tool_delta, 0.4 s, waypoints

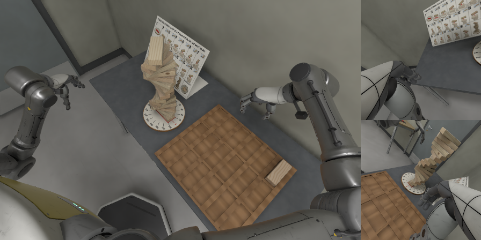R 287 592 387, 0 100 0, -86 0 50, 62, tips 12 12 134, 26 90 135, 7 90 135, -11 43 71. L -458 638 504, 0 100 -1, -11 -1 -99, 104, tips 9 10 133, 25 -112 135, 6 -113 135, -11 -113 131. Base. Camera 1587, 0 86 52, 100 -1 0

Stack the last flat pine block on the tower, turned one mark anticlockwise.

R517389601500500519501t500500500i500500500m500499500r500500500 L500500500 B500500500
